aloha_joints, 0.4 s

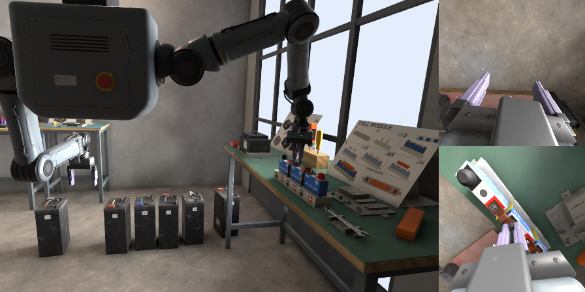R joints 16 117 -59 101 -46 18 110, 223 -676 933, 0 0 -100, -34 -94 0, 12. L joints 4 1 0 97 5 -100 -5, 454 259 751, 0 0 -100, 0 -100 0, 94. Torso joints 419. Base. Camera -770 -295 1175, 98 -7 -19, -6 -100 3
[0.066, 0.014, 0.005, 1.685, 0.079, -1.751, -0.083, 1.00, 0.287, 2.044, -1.026, 1.761, -0.810, 0.321, 1.926, 0.13, 0.419, 0.000, 0.000, 0.000]

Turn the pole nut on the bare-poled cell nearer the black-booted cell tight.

[0.066, 0.014, 0.004, 1.685, 0.079, -1.751, -0.083, 1.00, 0.466, 1.991, -1.083, 1.754, -0.940, 0.268, 2.817, 0.00, 0.419, 0.000, 0.000, 0.000]
